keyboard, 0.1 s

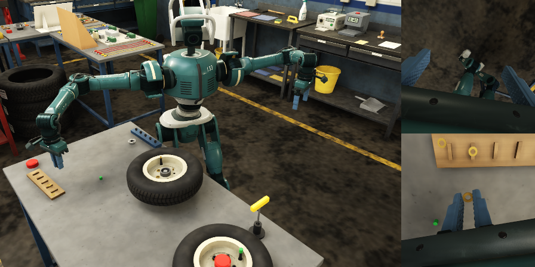R -585 820 1067, -1 100 0, -87 -1 50, 15. L 482 677 1381, 0 100 0, -61 0 -79, 110. Base. Camera 922, 0 53 85, 100 -1 0

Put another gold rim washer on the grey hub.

R> d28 r7 s5 q3 x2
